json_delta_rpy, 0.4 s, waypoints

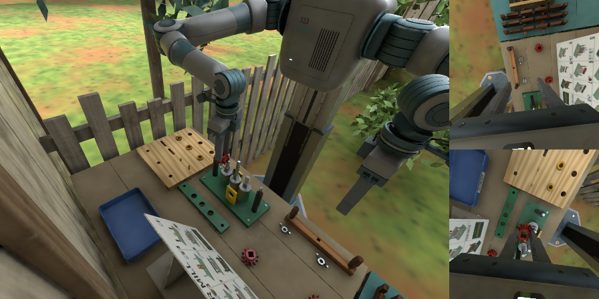R 510 -14 191, 0 0 -100, -97 -26 0, 31. L 450 369 294, 0 -1 -100, 100 0 0, 70. Base. Camera 897 358 683, -55 -52 -66, -73 67 9

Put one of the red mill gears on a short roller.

{"right": {"position": {"x": -24.2, "y": -1.0, "z": -0.7}, "rotation": {"roll": 0.0, "pitch": -0.1, "yaw": 0.0}, "grip": 0.17}, "left": {"position": {"x": -1.9, "y": -0.1, "z": 0.9}, "rotation": {"roll": 0.0, "pitch": -0.1, "yaw": 0.0}}}
